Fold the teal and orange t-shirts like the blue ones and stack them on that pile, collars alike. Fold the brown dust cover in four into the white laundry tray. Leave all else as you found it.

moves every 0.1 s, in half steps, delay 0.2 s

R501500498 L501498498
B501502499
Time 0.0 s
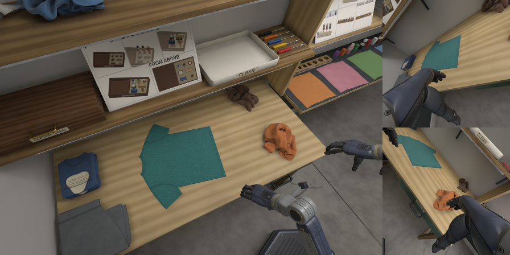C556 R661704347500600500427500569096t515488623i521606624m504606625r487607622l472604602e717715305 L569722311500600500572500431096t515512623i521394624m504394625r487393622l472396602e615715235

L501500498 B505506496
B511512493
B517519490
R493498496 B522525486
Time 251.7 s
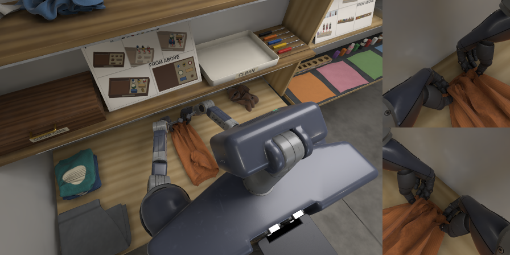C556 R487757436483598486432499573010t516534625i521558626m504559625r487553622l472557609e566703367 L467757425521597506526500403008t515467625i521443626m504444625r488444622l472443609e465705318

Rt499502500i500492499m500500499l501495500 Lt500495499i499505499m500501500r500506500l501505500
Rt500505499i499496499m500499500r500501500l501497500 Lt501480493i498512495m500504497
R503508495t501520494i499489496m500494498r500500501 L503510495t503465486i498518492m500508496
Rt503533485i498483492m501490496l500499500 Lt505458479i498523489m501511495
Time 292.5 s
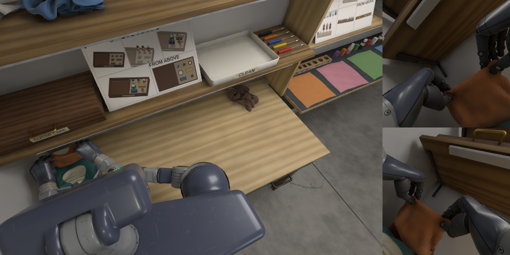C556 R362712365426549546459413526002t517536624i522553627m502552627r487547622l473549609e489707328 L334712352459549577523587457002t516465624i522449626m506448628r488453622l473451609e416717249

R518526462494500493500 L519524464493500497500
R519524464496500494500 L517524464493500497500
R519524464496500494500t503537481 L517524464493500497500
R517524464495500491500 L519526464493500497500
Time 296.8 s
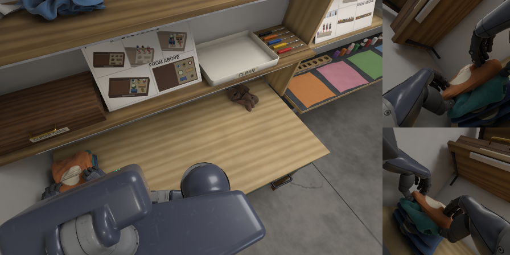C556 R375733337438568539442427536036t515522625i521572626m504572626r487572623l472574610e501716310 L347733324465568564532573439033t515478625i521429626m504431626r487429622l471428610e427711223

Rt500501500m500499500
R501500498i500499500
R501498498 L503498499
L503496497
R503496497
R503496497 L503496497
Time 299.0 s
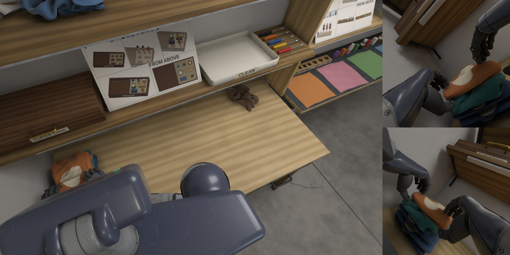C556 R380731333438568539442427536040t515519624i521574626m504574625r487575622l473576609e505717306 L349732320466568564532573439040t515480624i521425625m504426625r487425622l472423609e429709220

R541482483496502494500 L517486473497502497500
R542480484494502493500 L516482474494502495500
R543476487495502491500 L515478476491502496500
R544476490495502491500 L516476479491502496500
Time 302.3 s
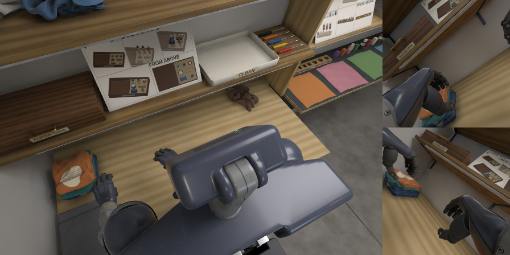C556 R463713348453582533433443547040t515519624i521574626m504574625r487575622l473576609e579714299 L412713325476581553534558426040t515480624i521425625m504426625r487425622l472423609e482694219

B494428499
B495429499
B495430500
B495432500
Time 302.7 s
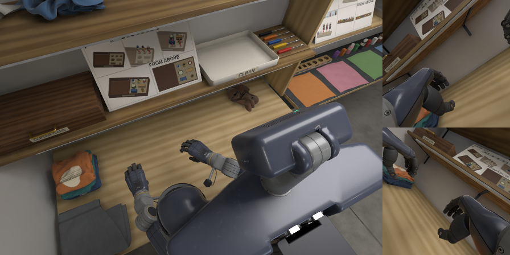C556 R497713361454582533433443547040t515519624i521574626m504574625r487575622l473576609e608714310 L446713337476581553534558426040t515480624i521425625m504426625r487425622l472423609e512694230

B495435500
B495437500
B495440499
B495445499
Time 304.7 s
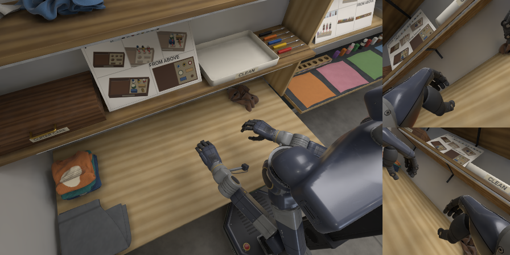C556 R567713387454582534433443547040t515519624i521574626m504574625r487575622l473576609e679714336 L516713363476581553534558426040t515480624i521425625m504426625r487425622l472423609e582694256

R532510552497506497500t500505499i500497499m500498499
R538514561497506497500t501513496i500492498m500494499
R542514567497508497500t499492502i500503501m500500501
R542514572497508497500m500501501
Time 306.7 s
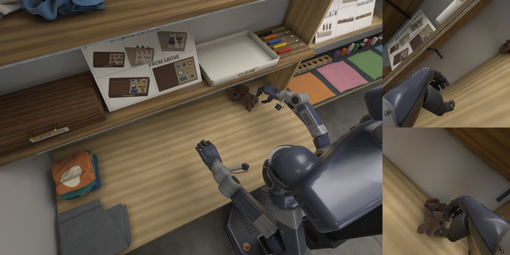C556 R601729461475592530443461572032t514523625i521570625m504570625r487571622l473573609e660717360 L516713364476582553534558426040t515480624i521425625m504426625r487425622l472423609e582694256

R518512563497510497500
R514506548497508497500
R511504534
R506502516501502498500
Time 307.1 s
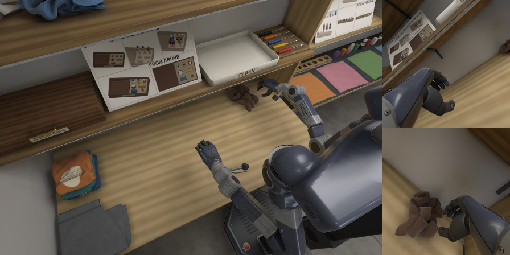C556 R606733477479594529448465578032t514523625i521570625m504570625r487571622l473573609e656715372 L516713364476582553534558426040t515480624i521425625m504426625r487425622l472423609e582694256

hold
hold
hold
hold
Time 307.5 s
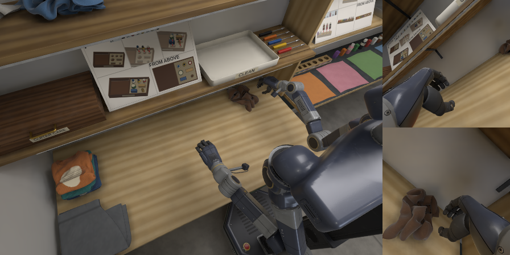C556 R607734482482594529449466579032t514523625i521570625m504570625r487571622l473573609e654713376 L516713364476582553534558426040t515480624i521425625m504426625r487425622l472423609e582694255

hold
R499500497
hold
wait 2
B504499500
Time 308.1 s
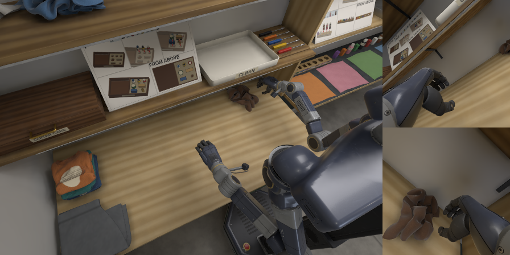C556 R607734481482594529449466579032t514523625i521570625m504570625r487571622l473573609e654713376 L516713364476582553534558426040t515480624i521425625m504426625r487425622l472423609e582694256

B515496500
B527492500
B534490500
B531490500
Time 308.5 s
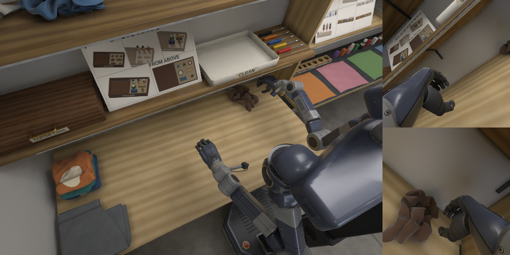C556 R606733484481594530449465579032t514523625i521570625m504570625r487571622l473573609e654713378 L515713366476581553534558426040t515480624i521425625m504426625r487425622l472423609e582694258

B519494500
hold
hold
hold
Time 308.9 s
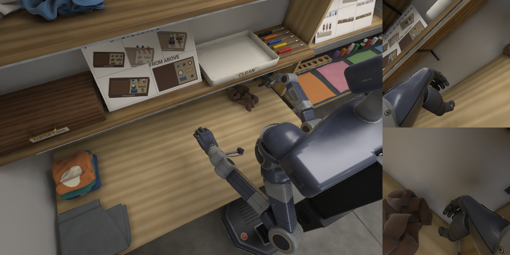C556 R604735499482594528449467579032t514523625i521570625m504570625r487571622l473573609e652713391 L514714382476582552534557425040t515480624i521425625m504426625r487425622l472423609e580694271

hold
hold
hold
hold
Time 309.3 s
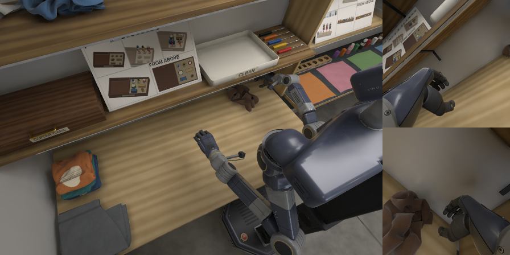C556 R605733496481594529449465579032t514523625i521570625m504570625r487571622l473573609e652713391 L514713378476581553534558426040t515480624i521425625m504426625r487425622l472423609e580694270

hold
hold
hold
hold
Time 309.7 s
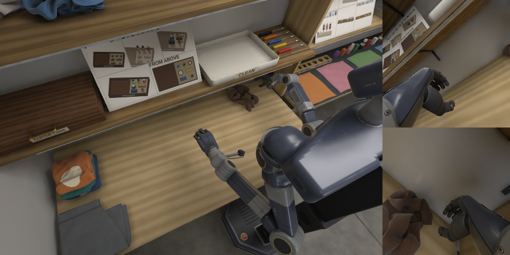C556 R605734497481594529449466579032t514523625i521570625m504570625r487571622l473573609e652713391 L514713379476582553534558426040t515480624i521425625m504426625r487425622l472423609e580694271

L500500504502500501500
L499498508504500500500
L499498513508500501500e500512511
L496498518510500502500e501516518
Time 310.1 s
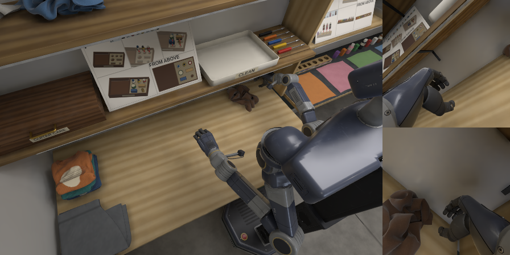C556 R605734497482594529449466579032t514523625i521570625m504570625r487571622l473573609e652713391 L514713380476581554534559426040t515480624i521425625m504426625r487425622l472423609e580694271

L494498524514500504500e499520522
L491496529516498503500e496522523
L488498532518496504500e496524529
L485498537518496504500e496526533
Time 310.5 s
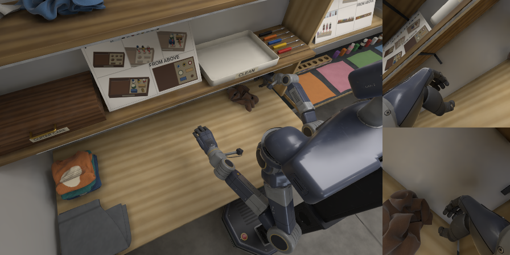C556 R605734497482594529449466579032t514523625i521570625m504570625r487571622l473573609e652713391 L512713385475575560533566432040t515480624i521425625m504426625r487425622l472423609e579697274

L480500539518492504500e493530539
L477504540518490504500e493530541
L476510544515486500500e490530546
L472516547512484499500e490532551
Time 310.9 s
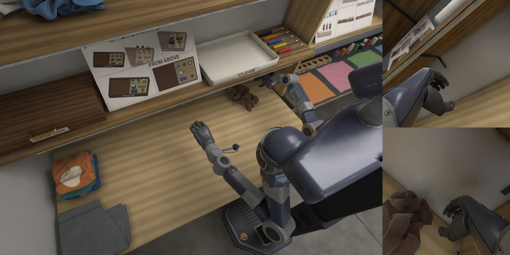C556 R605734497482594529449466579032t514523625i521570625m504570625r487571622l473573609e652713391 L508712394470566569534575443040t515480624i521425625m504426625r487425622l472423609e578703281

L473524549509484500500e488530556
L476532553503484497500e487528558
L481540557497484492500
L487548562493486490500e482524564
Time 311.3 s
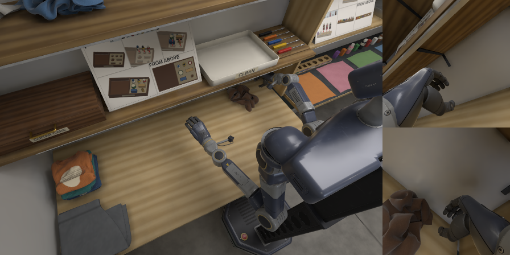C556 R605734497482594529449466579032t514523625i521570625m504570625r487571622l473573609e652713391 L502717405462561570541579454040t515480624i521425625m504426625r487425622l472423609e576710292

L497554569487492490500e486522570
L508558574481498489500e481518571
L523562581477504487500e479514572
L535558582475510487500
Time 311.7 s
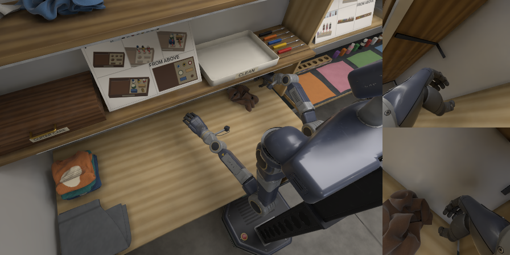C556 R605734497482594529449466579032t514523625i521570625m504570625r487571622l473573609e652713391 L499726417461566564549574454040t515480624i521425625m504426625r487425622l472423609e572715306

L546554582473518488500
R501498498 L557546583472526489500
L565538580473530492500
L571528576476536494500
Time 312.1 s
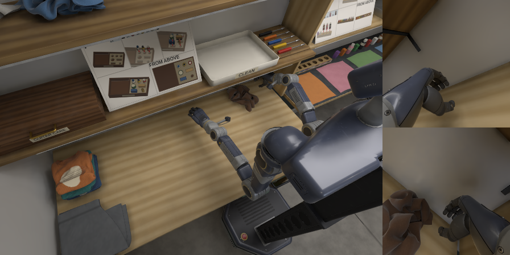C556 R605734497482594529449466579032t514523625i521570625m504570625r487571622l473573609e652713391 L506740435473581552552558437040t515480624i521425625m504426625r487425622l472423609e567718322

L574518570480540495500
L573510562481542498500
L572502554485542500500
L568494548491542500500
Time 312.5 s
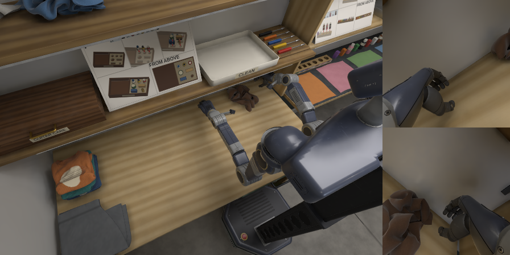C556 R605734497482594529449466579032t514523625i521570625m504570625r487571622l473573609e652713391 L524748454491591540531540414040t515480624i521425625m504426625r487425622l472423609e562716336

L563490541493542501500
L557486534495540502500
L549482529499536502500
L542482523502532501500
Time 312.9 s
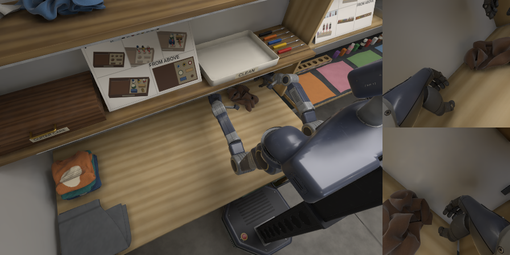C556 R605734497481594529449466579032t514523625i521570625m504570625r487571622l473573609e652713391 L537748464501594534505534406040t515480624i521425625m504426625r487425622l472423609e557713347

L536482518502526501500
L529484513502522501500
L522486510502518501500
L515490505502512501500
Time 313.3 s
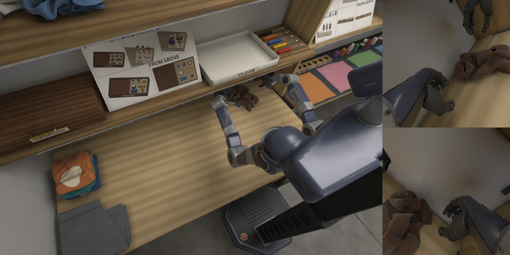C556 R605734497481594529449466579032t514523625i521570625m504570625r487571622l473573609e652713391 L547744470508594532482533407040t515480624i521425625m504426625r487425622l472423609e553710354

L508492501502506501500
hold
L501498498
hold
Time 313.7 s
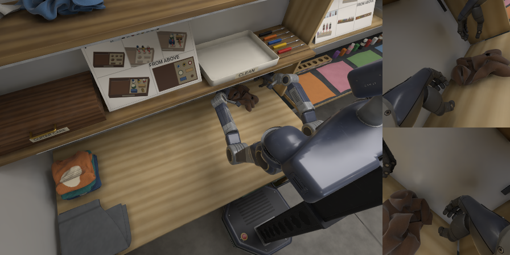C556 R605734497481594529449466579032t514523625i521570625m504570625r487571622l473573609e652713391 L551742472510594532473534410040t515480624i521425625m504426625r487425622l472423609e552708357

hold
R498500504498500499500t501504500i500497500m500497500r500496500l500497500 L505498504t500497500i500503500m500503500r500504500l500504500
R496504509496500498500t501507499i500498500m500499500l500496500 L509498509497498501500t500495500i500504500m500504500r500505500l500506500
R493508515496500498500t502519495i500492498m500496499 L511500514497496503500i500504500m500504500r500505500l500506500
R490508517495498498500t500505499i500498500m500499500 L513500519497496503500t500496500i500504500m500504500r500504500
R489512519494498495500t501510497i500494499m500496499 L516500523495496502500i500501500m500501500
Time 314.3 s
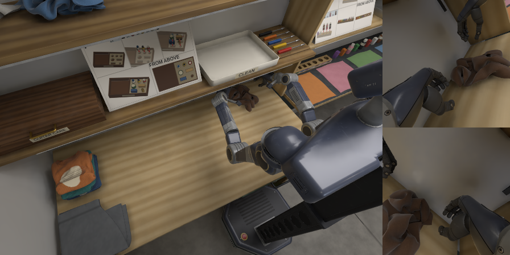C556 R604734498482594527449467579027t515527625i521568625m504569625r487568622l472571609e652713392 L552742473510594532473533410035t515478624i521428625m504428625r487428622l472427609e552708358

R488514521494500495500t499491502i500502501m500499500 L518502523494494504500t501485496i500507498m500503499
R489516519491500496500t499491502 L517504521494494504500t500496499i500502500m500501500
R490516517491500496500m500501501 L515506520494494504500t501487496i500507498m500504499
R491516516493498497500 L515508520494494504500t500503502i500498501m500499501
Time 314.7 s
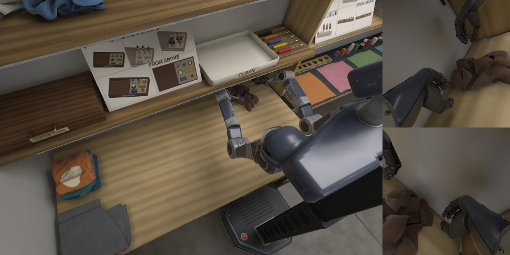C556 R602738502485596523447473580013t516537622i521563624m504566625r487567622l472569609e650710398 L555743478506596528476529407024t515471624i521432625m504431625r487432622l472430609e553705363

R490518513493498497500i500501500 L513506519495494502500t499508502m500500501
R492520512492500494500 L512506517495494502500
R491520509492500494500 L510508516494494504500
R492520507495500498500 L509510515496494505500
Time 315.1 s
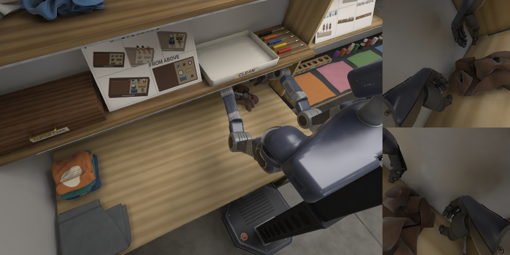C556 R600742506487598516446480582024t515527624i521566625m504567625r487567622l472569609e647706405 L558745483503597523479524405020t515468624i521434625m504433625r487432622l472430609e554701369

R493520506496500498500 L507512514496494505500
R494522504496500498500 L508516510495496502500
R493526501496500498500 L508518512497496503500
R491526500496500500500 L505522509497496503500
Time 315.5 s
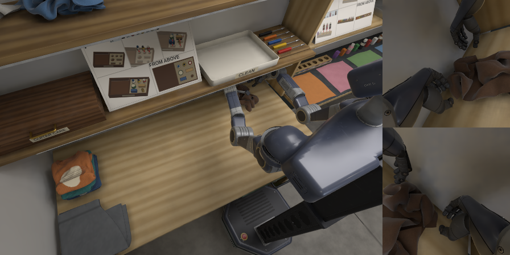C556 R598747508490599511445486582025t515527624i521566625m504567625r487567622l472569609e646703409 L559748487500598519483519403026t515474624i521433625m504433625r487432622l472430609e556697374

R492526499496500500500 L504524506497498503500
R495522498498500499500 L501522503497498501500
R496520494 L501518498
R496514494 L500514496
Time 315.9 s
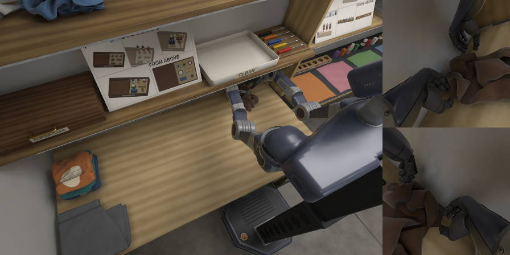C556 R597753509491599507445489583025t515527624i521566625m504567625r487567622l473569609e644701412 L561753489497599516485515402026t515474624i521433625m504433625r487432622l472430609e557692379

R496510494 L500508496
L502504496
R499500497 L500500496499500502500
L500498496
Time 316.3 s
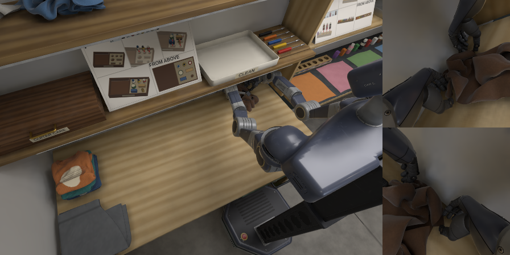C556 R596757508491599507445490583025t515527624i521566625m504567625r487567622l473569609e644700412 L561757490497599515486515402026t515474624i521433625m504433625r487432622l472430609e558690381

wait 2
Lt501500500
R501502498t501500500 L500500496
R501504498 L500502496
L499504497
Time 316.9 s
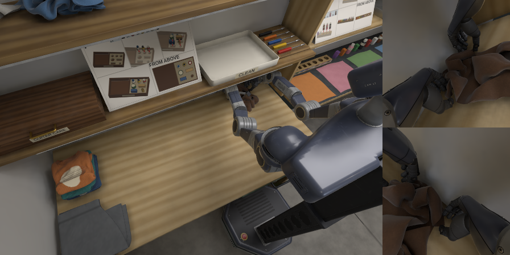C556 R596757508491599507445490583025t515527624i521566625m504567625r487567622l473569609e644700412 L561757489497599515485514402026t515474624i521433625m504433625r487432622l472430609e558690381

R499506497
Lt500500501
hold
Rt500501500 L500506496
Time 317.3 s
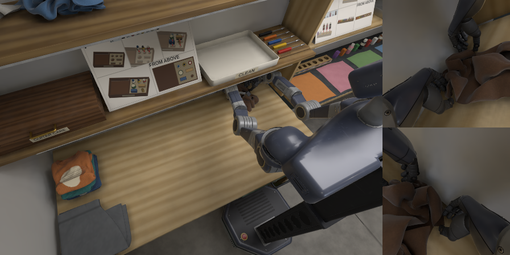C556 R596757509491599507445489583025t515527624i521566625m504567625r487567622l473569609e644700413 L561757490497599515486514402026t515474624i521433625m504433625r487432622l472430609e558689382

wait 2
Rt500504500i500496500m500495500r500495500l500495500 Lt500493500i500504500m500505500r500505500l500505500
L500506496
Rt500505500i500495500m500494500r500495500l500494500 Lt500493499i500504500m500505500r500506500l501505500
R499506497t500505500i500495500m500494500r500495500l500494500 Lt500493499i500505500m500505500r500506500l501505500
Rt500505500i500495500m500494500r500495500l500494500 Lt500494500m500505500r500506500l500505500
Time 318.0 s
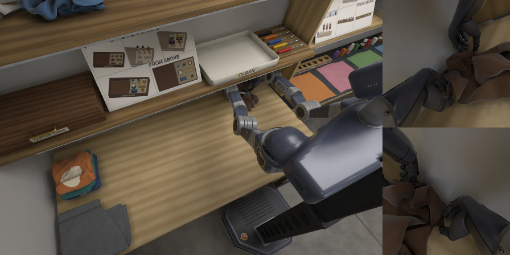C556 R596757508491599507445490583021t515528624i521564625m504563626r487563622l472566610e644700413 L561757489497599515486514402019t515470625i521435625m504437626r487436622l472434609e558689382

Rt500505500i500495500m500494500r500494500l500494500 L500504496i500505500m500506500r500506500l500505500
Rt500506500i500495500m500494500r500494500l500494500 L500506496t500495500i500505500m500506500r500506500l500505500
Rt500507500i500495500m500494500r500494500l500494500 Lt501493500i500506500m500506500r500506500l500505500
Rt500507500i500495500m500494500r500494500l500494500 Lt501492499i500506499m500507499r500506500l500505500
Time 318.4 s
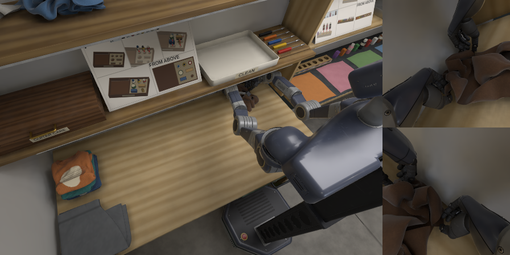C556 R596757508491599507445490583011t515531625i521558625m504556626r487557622l472558610e644700413 L561757490497599515486514402009t514465625i521440626m504443626r487443622l472440609e558689382

Rt500508499i500494499m500494499r500494500l501495499 Lt500490499i500507500m500508499r500506500l500505500
R501508498t500508499i500494499 Lt500494498i500507499m500508498l500505500
Rt500508499i500495499 Li500509498l500505500
Rm500499500l500499500 Lt501485496i499508497
